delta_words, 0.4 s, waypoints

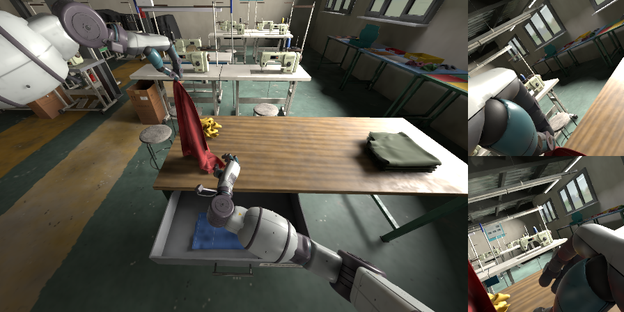R -59 531 488, -39 41 82, 74 -40 55, 30, tips 22 32 153, 30 83 154, 6 83 154. L -212 194 609, 26 91 32, -58 41 -70, 0, tips 23 -56 152, 27 -69 154, 9 -57 154. Base. Head 0 45. Camera 1471, 0 71 71, 100 0 0

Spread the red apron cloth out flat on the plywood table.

R left 29 down 6 away 36 tipnear 1 cw 8 tipleft 14 open 1t500499500i500500500 L up 1t503468483i502522490m498510494 B500500500
